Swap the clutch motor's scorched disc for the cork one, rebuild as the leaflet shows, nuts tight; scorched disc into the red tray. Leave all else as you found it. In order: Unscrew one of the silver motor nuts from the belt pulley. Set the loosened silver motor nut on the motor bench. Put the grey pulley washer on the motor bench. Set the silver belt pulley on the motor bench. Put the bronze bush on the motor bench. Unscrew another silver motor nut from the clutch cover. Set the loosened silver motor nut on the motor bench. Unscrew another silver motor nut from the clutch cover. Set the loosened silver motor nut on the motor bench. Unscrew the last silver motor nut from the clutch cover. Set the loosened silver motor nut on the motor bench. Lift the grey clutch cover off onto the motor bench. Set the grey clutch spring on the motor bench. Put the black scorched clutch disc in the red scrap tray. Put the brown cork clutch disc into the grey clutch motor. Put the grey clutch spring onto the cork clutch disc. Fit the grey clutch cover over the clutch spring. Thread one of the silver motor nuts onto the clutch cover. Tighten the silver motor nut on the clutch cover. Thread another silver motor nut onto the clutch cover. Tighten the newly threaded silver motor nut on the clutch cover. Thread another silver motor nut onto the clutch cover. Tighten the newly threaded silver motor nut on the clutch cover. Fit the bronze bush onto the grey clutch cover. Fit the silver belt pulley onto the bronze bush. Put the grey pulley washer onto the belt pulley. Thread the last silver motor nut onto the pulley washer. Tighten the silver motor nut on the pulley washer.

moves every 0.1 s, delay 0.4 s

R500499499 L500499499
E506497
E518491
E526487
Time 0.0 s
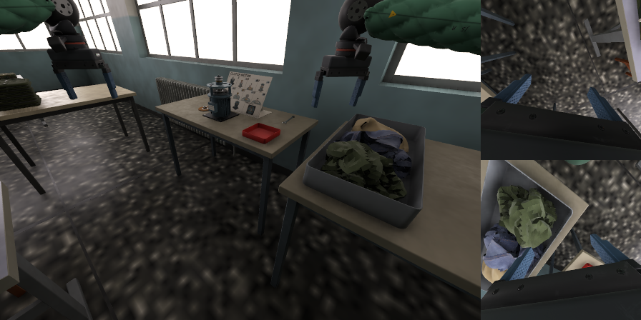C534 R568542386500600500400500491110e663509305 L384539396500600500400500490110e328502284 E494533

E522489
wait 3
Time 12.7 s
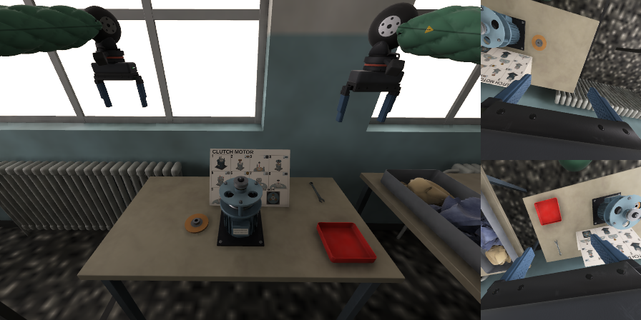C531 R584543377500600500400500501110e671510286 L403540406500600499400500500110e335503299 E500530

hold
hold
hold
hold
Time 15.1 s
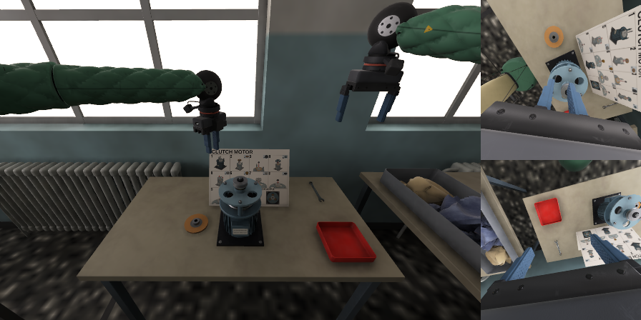C531 R584544377500600500400500501110e669510286 L476579396499600500567501574026e362516335 E500530

L513506496501525499500
L503501497501509500500
hold
L499498499
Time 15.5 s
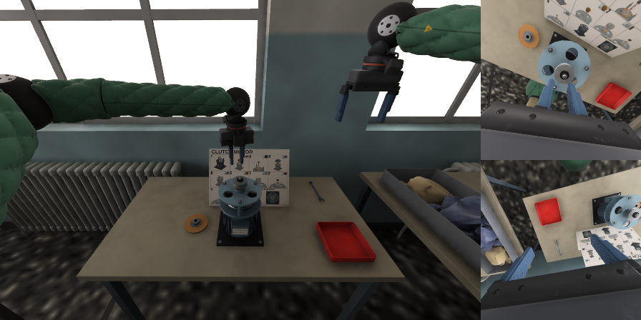C531 R583544377500600500400500501110e669510286 L496590393499600499599501514026e377523347 E500530

hold
hold
L498498499
hold
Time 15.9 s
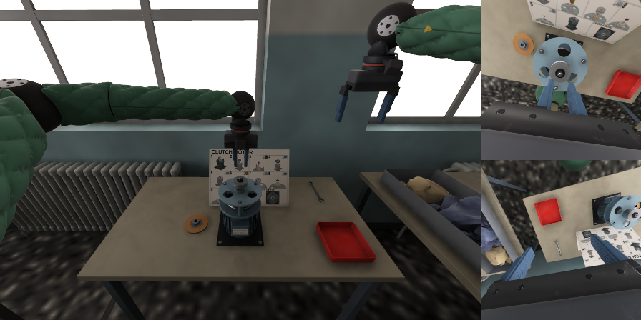C531 R583544377500600500400500501110e669510286 L498591393499600500600501499026e380525349 E500530

hold
hold
L499498498
hold
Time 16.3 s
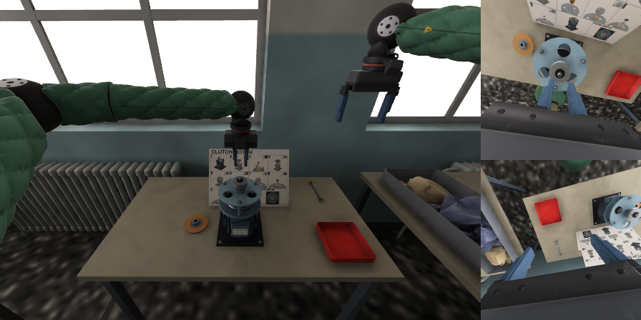C531 R583544377500600500400500501110e669510286 L498591393499600500600501499026e380525349 E500530

L499503499
L498512499
L498520498
L498525498
L498524498e503515505
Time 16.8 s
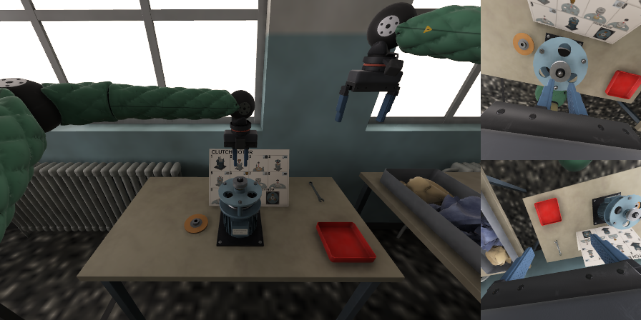C531 R583544377500600500400500501110e669510286 L498591393499600500600501499026e379525349 E500530

L498521498e503511504
L499514499
L499507499
L499502499500499499474
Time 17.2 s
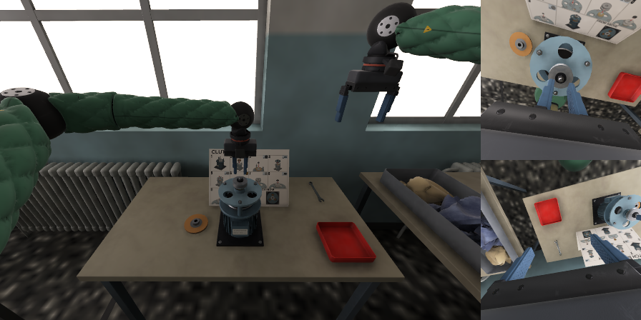C531 R583544377500600500400500501110e669510286 L497601392499600500600501499026e379530350 E500530

hold
L499499498500500500500
hold
hold
